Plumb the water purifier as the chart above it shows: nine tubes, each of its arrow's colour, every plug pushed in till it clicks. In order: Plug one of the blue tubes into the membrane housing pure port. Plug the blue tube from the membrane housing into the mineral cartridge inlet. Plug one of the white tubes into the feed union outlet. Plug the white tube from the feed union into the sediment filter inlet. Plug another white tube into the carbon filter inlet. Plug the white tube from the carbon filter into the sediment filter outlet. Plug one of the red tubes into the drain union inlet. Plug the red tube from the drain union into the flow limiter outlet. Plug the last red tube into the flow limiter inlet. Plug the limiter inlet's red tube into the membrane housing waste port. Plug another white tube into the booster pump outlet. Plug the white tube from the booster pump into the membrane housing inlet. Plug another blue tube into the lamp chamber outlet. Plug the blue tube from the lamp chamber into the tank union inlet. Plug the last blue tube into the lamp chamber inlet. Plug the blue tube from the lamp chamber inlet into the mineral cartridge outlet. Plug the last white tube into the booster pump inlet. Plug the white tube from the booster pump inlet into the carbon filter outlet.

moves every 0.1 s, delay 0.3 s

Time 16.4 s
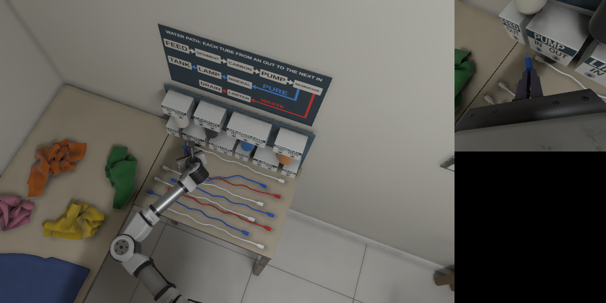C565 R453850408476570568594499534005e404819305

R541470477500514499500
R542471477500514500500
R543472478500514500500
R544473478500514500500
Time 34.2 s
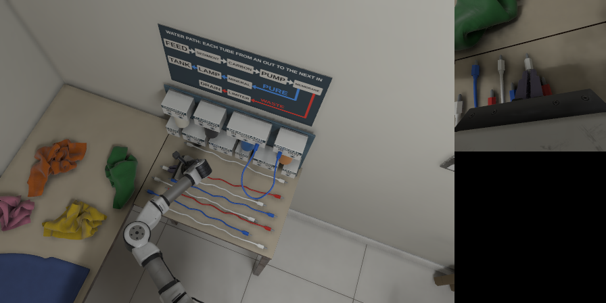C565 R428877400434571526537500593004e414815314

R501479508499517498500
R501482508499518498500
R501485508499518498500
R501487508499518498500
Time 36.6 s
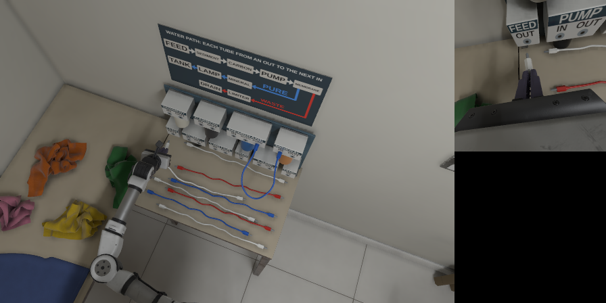C565 R425858416521570569596500471004e391818288

R501500502
hold
hold
hold
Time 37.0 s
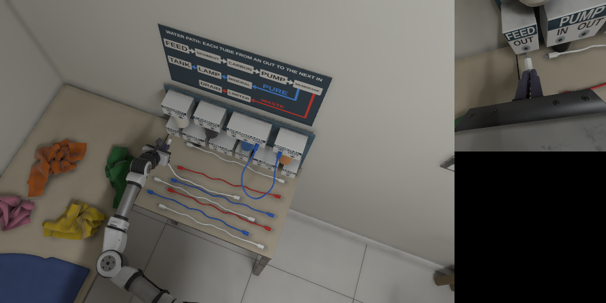C565 R426860421527568569593500463004e394822292

R501500502498500500500
R502500505497499501500
R503500507
R503500508
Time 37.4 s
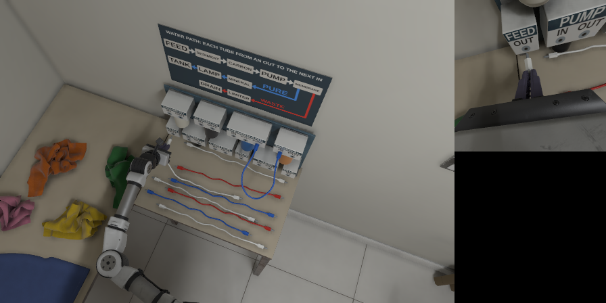C565 R426860422527568568593500463004e394822293

R503499509
R504500510
R505500511
R506500512
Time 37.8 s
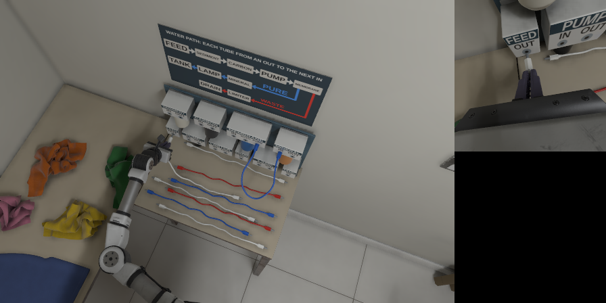C565 R428860425526570567593500464004e397821297

R507500514
R509500516
R508501515
R508501513
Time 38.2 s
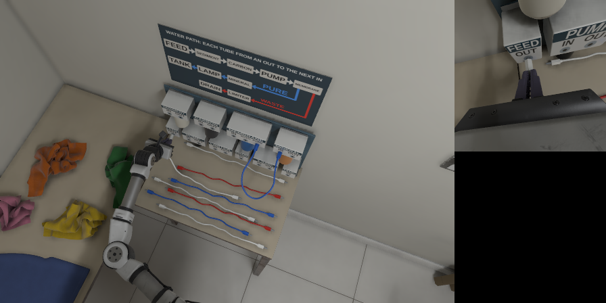C565 R428860428526570566593500464004e399821300

hold
hold
R503502505
R500502498503500499515
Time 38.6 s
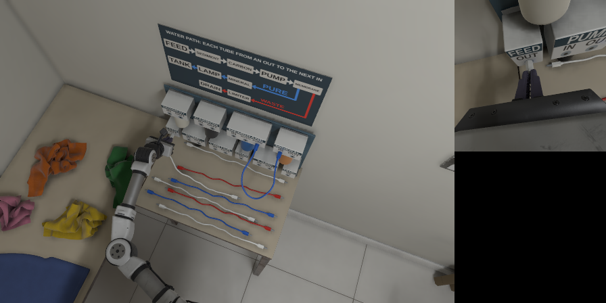C565 R429860429525572565593500464004e401820302

R500502497
hold
hold
hold
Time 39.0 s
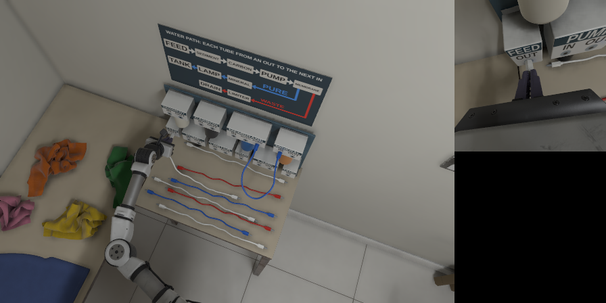C565 R429860429526571566593500464004e400821301

hold
R499499499
R500496496500502500500
R501493491500505500500
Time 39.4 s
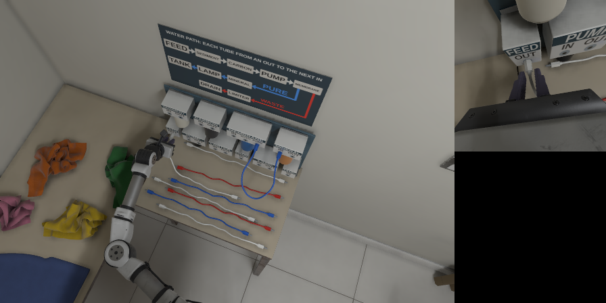C565 R429860429526570567593500464019e400821300

R506491486500509500500
R513490483500512500500
R519491482500516500500
R523493480500519500500
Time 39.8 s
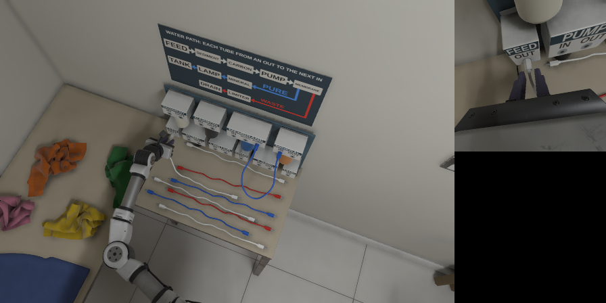C565 R429858426529570566591500459019e398821298

R526495479499520500500
R526497479499520500500
R527498479500520499500
R526500478500520499500
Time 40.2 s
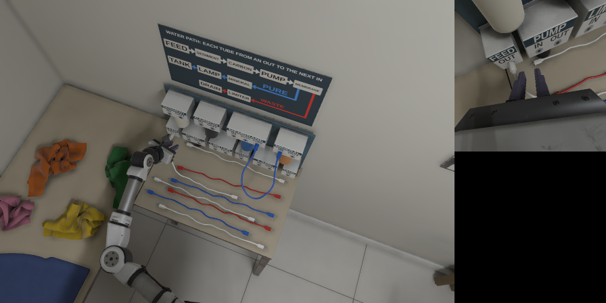C565 R436855419542570558581501441019e397823296

R526501478500519500500
R525501477500519500500
R525501476499520500500
R524503476499520500500
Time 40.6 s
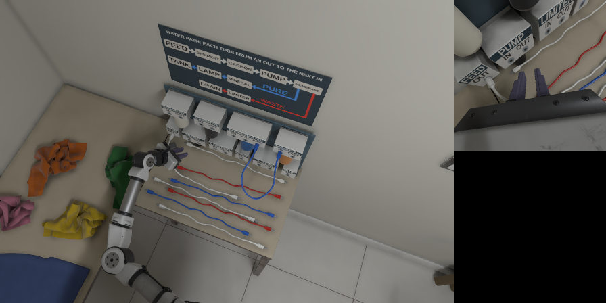C565 R449854409559570542558500418019e397827297

R524504475500520500500
R523504474500520500500
R523504474500520500500
R523506474499519500500
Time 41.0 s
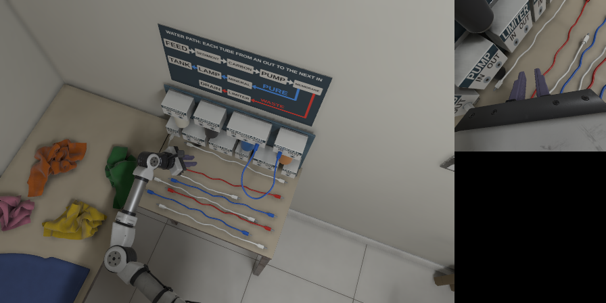C565 R459855399568570523532500405019e399829298

R522507474499519500500
R522508474500520500500
R522511474500520500500
R522513475500519500500
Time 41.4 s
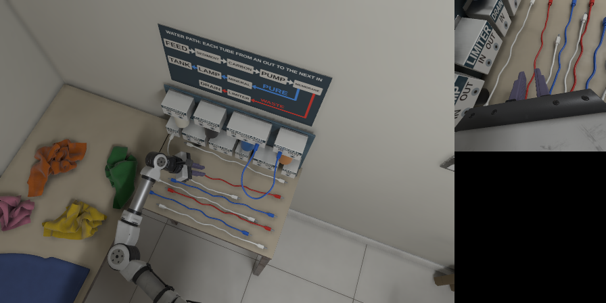C565 R468856389571570506507501400019e401831300

R521515480500517500500
R519517485500515501500
R515516492499510501500
R510512497500506500500
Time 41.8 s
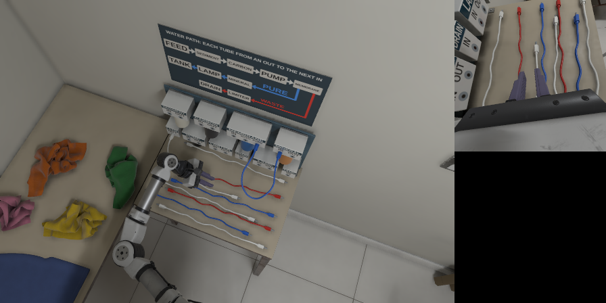C565 R477861378570570485479501402019e404834303

R505506500
R501502500
hold
hold
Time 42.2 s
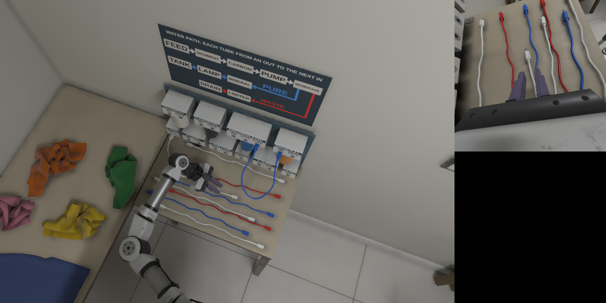C565 R484867374566570474462501407019e409837307

hold
R505502499499499500495
R511505498499498500500
R519509495500497500500
R524513494500496499500
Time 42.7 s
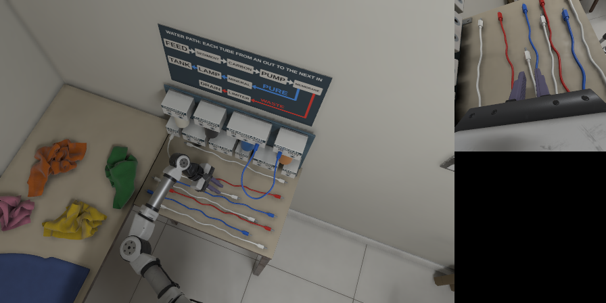C565 R484868374566570474463501407019e409837307

R520515495500497499500
R512515497
R505513499
R501510500
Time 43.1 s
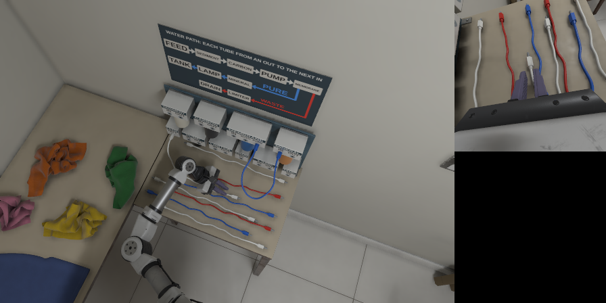C565 R492871372567570476466500406014e409840307

hold
hold
R500501500500499500486
hold
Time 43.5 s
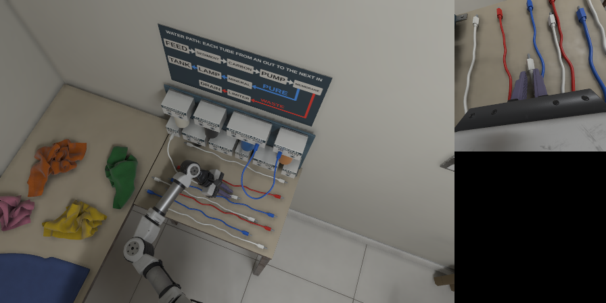C565 R495877371568570477467501405014e410843306

hold
hold
hold
hold
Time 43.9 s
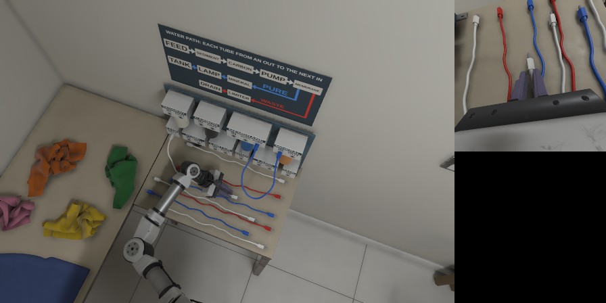C565 R495877371568569478468501405014e410843306

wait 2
R499496501500499501500
R497489503500497500500
R492480506500493500500
R486474510500488500500
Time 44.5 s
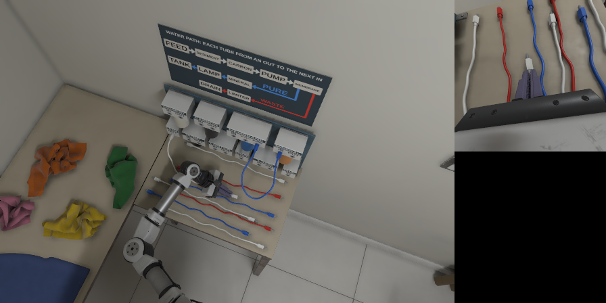C565 R495877371568569478468500405004e410843306

R480470514500484499500
R474469517500482499500
R471469518500482499500
R470470519500482500500
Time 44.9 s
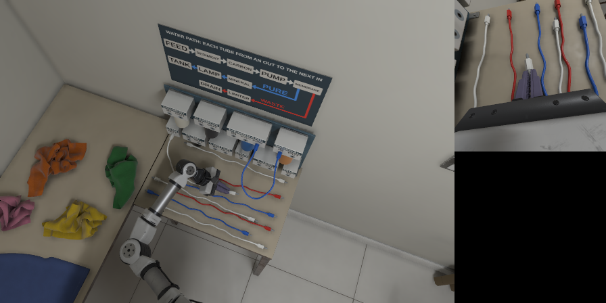C565 R491870374570570485478500402004e407840304

R469471519500481500500
R468472519500481500500e485480485
R468473519501481499500
R468473519501481499500
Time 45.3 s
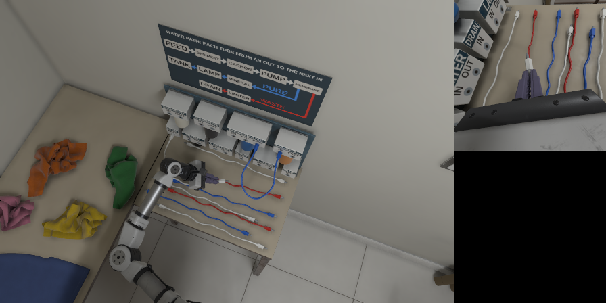C565 R480856381572569503505500400004e400834299

R468473519500481500500
R468473519500481500500
R468473519500481500500
R467474519501481500500
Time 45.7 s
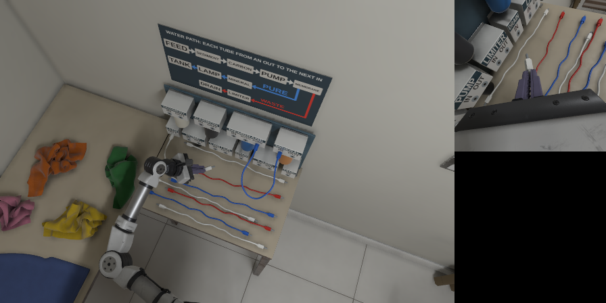C565 R464843390568568526536500407004e394824292

R467474519501481500500
R468474520500481499500
R469474520500481499500
R469475521501481500500
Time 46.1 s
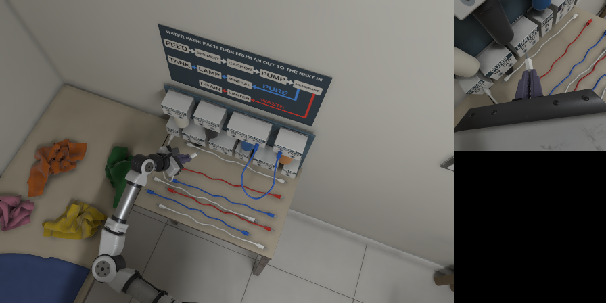C565 R452833397560568542557500418004e392817289

R470475522501481500500
R473476524501481500500
R480480525500483500500
R487485524500486500500
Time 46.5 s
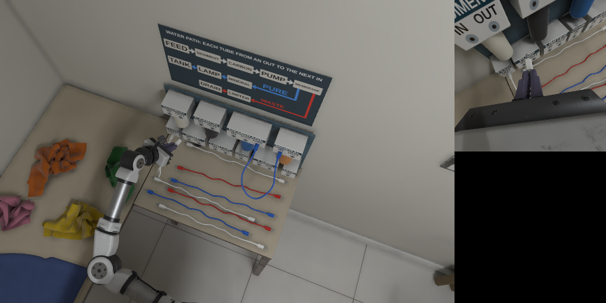C565 R439822406546568557578500437004e392808288

R494491520501490501500
R499496515501494501500
R501498508
hold
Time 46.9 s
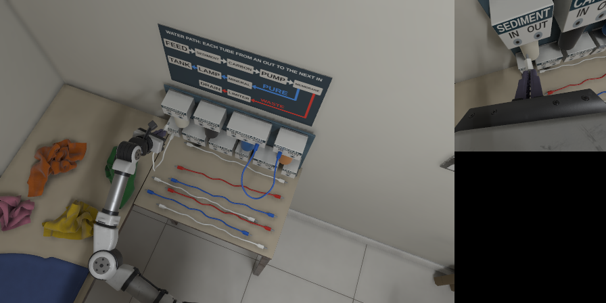C565 R430814416531568567591499458004e396799292

hold
hold
hold
R501501502
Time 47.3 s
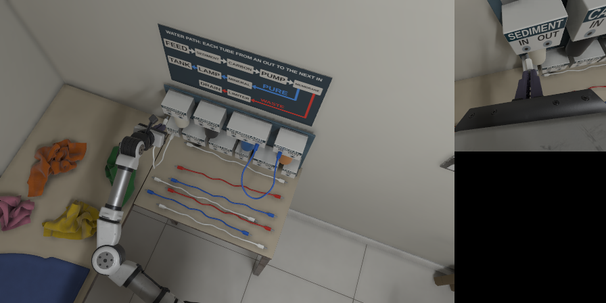C565 R429812420527567569593500463004e398798294

R502502505501500499500
R503502507
R503501508
R504499509
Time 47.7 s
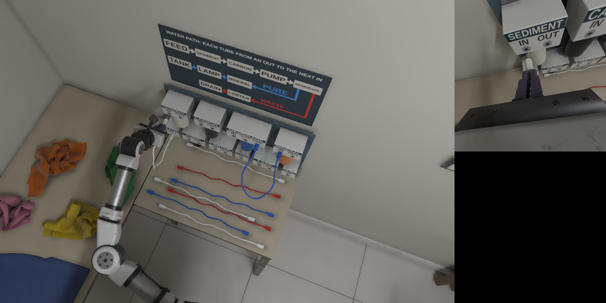C565 R430813421527567569593500463004e398798294

R505500510
R504500511
R506500512
R508500514
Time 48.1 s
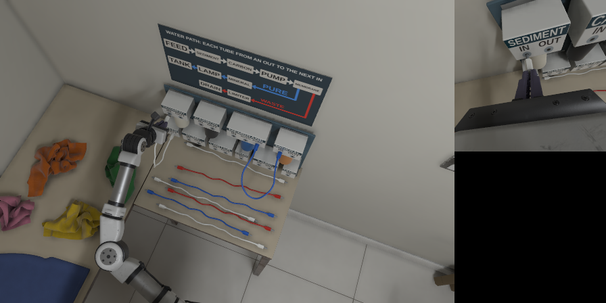C565 R431813425528567569593500463004e401798298

R509501516
R509502515
hold
R507503512
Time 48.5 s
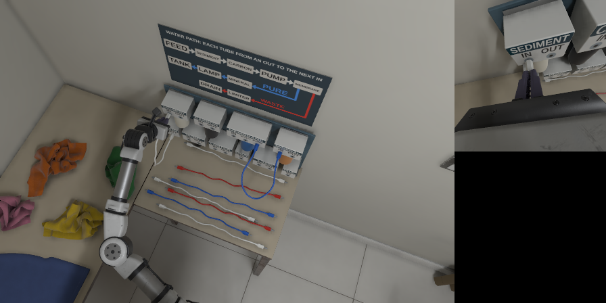C565 R432812428528567569593500463004e403798301

hold
hold
R504503504
R500503498503501499515
R500503497
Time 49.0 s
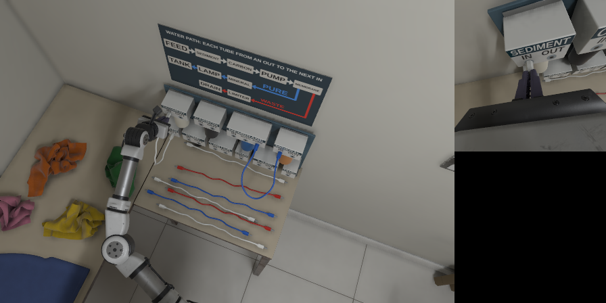C565 R432812428527568568593499463004e405797303

hold
R501501501500500500500
hold
hold
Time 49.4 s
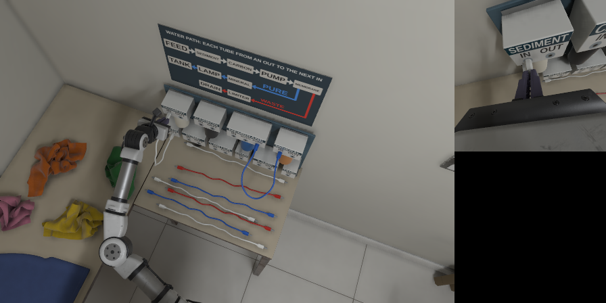C565 R432813427528566569593500463008e403798301

R500499499500500500520
R499497496500499500500
R501495492500497500500
R510496488500494500500
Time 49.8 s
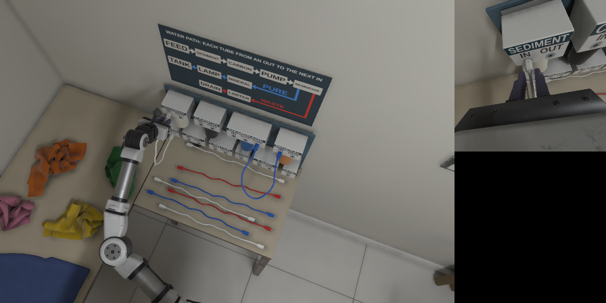C565 R432813427528567569593500463026e403798301

R521500486499491501500
R528513486498488501500
R531527486498487500500
R530538485498487500500
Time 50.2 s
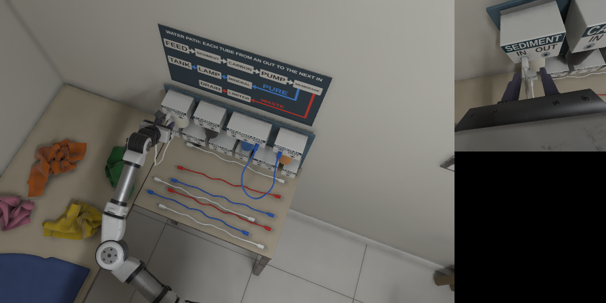C565 R436812423522567571596500471040e401794296

R525543486498486500500
R520546487498486500500
R517547488498486499500
R514548490499486499500
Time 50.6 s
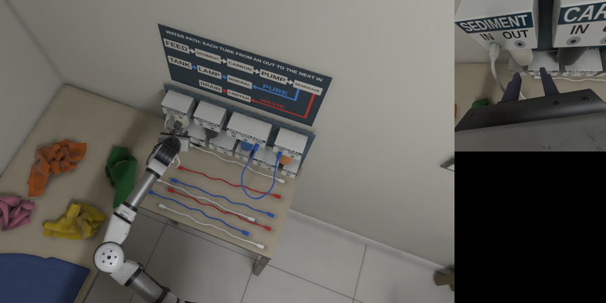C565 R447824417509569572599501488039e401789295

R512549492499485500500
R510549495499485500500
R509548499499486500500
R507543504500488500500
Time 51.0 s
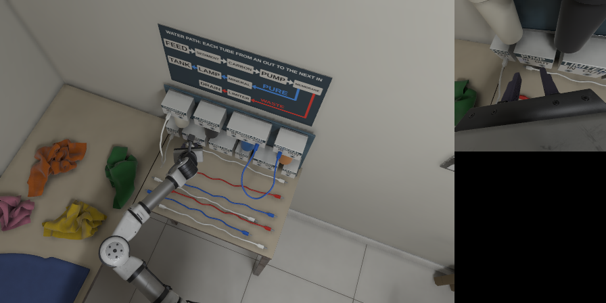C565 R455847412492570571599500511039e405791300

R505535508500490500500
R502523508500493500500
R501513506500496500500
R500505503
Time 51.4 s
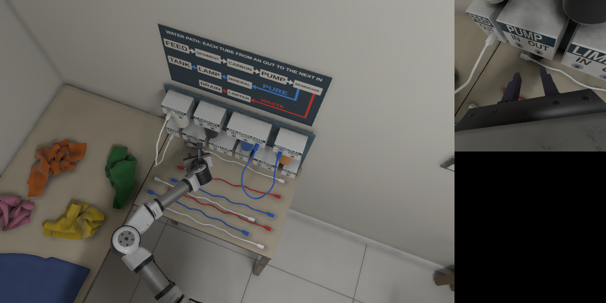C565 R458863413481571568596500528039e409798307

hold
hold
R500500500
hold
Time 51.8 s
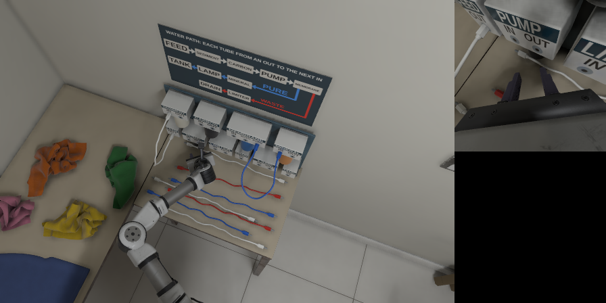C565 R458868416477571567595500533039e413803312

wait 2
R503501501500501500514
R508502503501504500500
R515505505502507501500
R520507506502510501500
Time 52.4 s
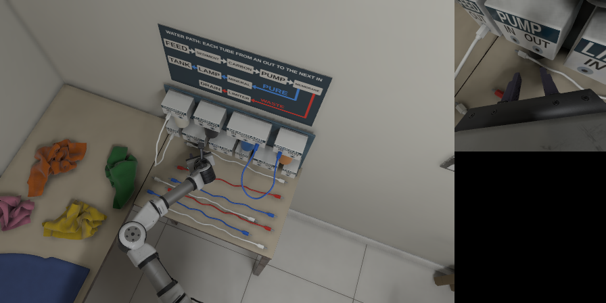C565 R458868416477571567595500533039e413803312

R521509508503510501500e505506505
R518511511503509500500e506508506
R511513512502506500500e506510506
R503513512e506510506
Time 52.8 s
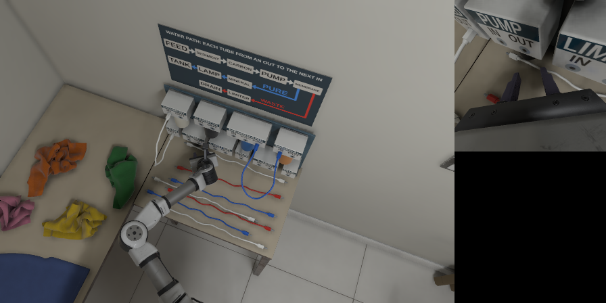C565 R464871418484569571598500522054e414806314

R499510510500501500500
R498508508
hold
hold
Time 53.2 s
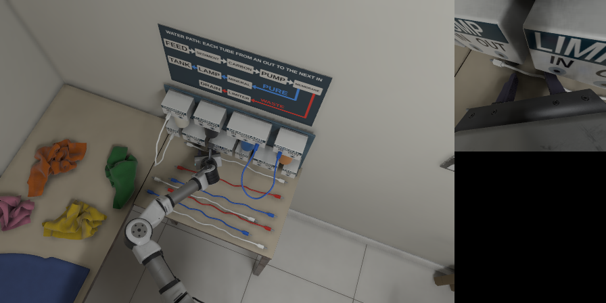C565 R468875422489567573599500515053e416809316

R500501501500500500460
R500501501500500500460
R500501500500500500460
hold
hold
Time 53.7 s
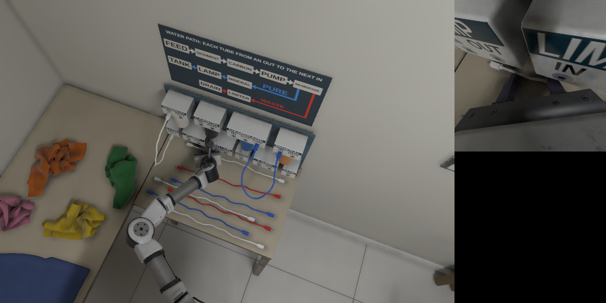C565 R468877424490567573599500514053e417810317

R500501501500500500461
hold
hold
hold
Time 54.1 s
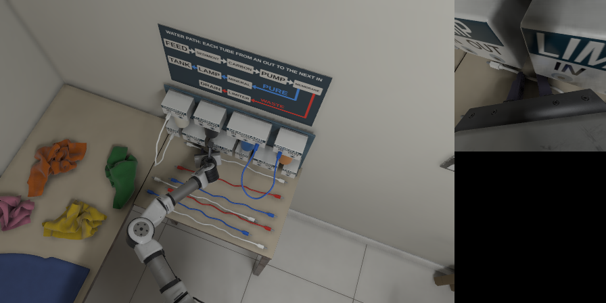C565 R468877424489567573599500514018e417810317

hold
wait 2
R498501498500498500500
R497500496499496500500
R496500493499493500500
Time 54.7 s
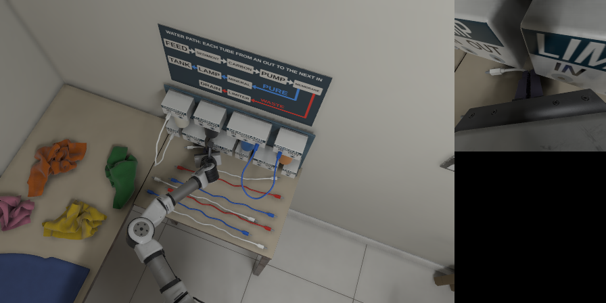C565 R468877425489567573599500514005e417810317

R494499490499491500500
R494498488499489500500
R493497487499489500500
R494498488499489500500
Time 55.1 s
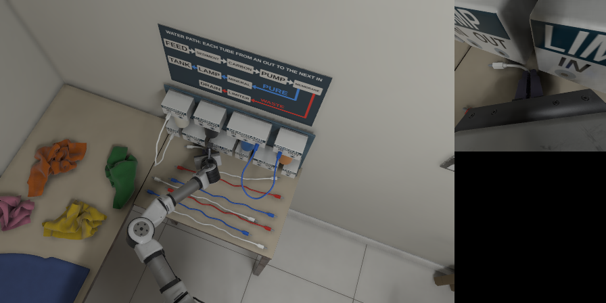C565 R467877422484568572598500522005e418810317

R493499490499488500500
R493500491499488500500
R493501491499488500500
R493501491499489500500
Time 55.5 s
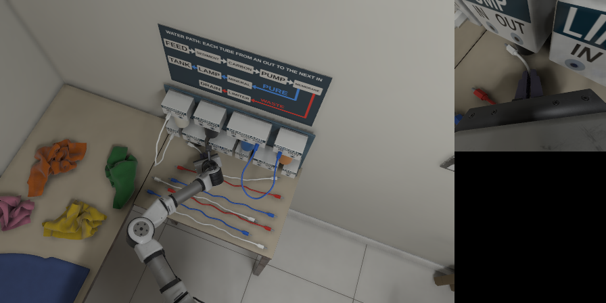C565 R463876417471569567592500540005e418810317

R494501491499489500500
R494500491499488499500e507497504
R493500491499488499500e505498503
R493500492500489500500e503501502
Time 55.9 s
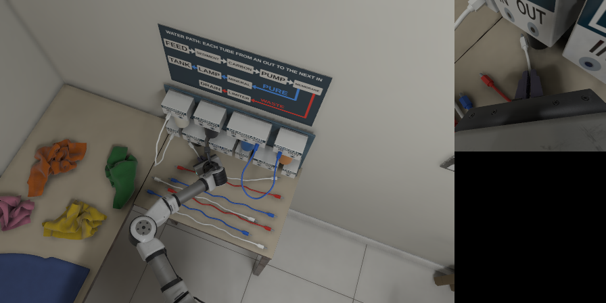C565 R461877413462570561585500553005e419810318

R494501492500490500500e503502502
R496501494499492500500e505501503
R497500496499495500520
R499500498500497500500
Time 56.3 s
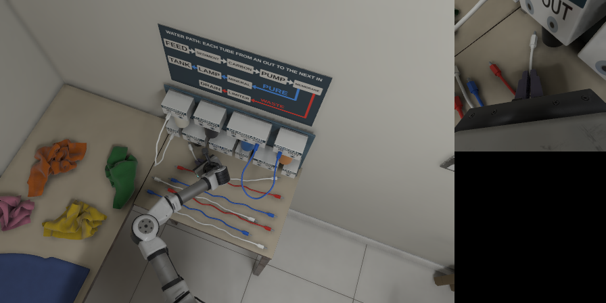C565 R458877409453571553575500566005e421810319

hold
hold
hold
hold
